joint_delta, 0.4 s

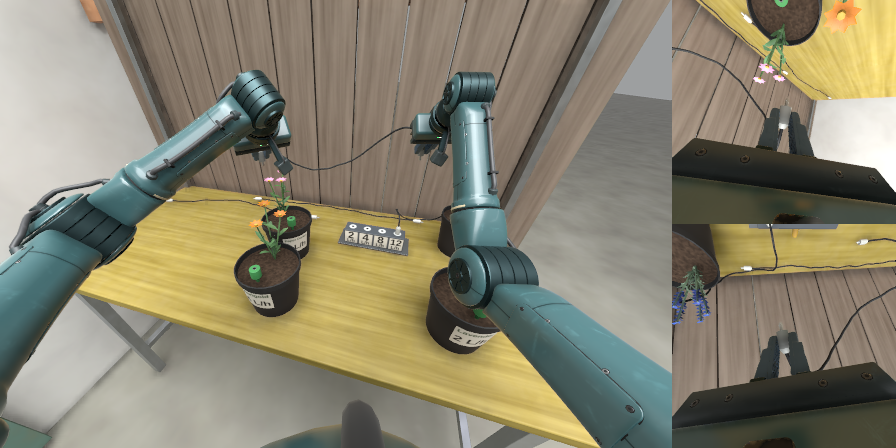R joints 73 -8 2 64 -6 -88 -1, 726 -167 372, 75 5 -66, -7 100 0, 14. L joints 85 29 -59 89 31 -103 68, 635 233 376, 69 37 -62, -51 86 -6, 14. Torso joints 402. Base. Camera 117 8 547, 82 7 -57, 9 -100 0

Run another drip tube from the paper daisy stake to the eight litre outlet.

R415483481519482580524486 L489429463451430487573486 B500500500
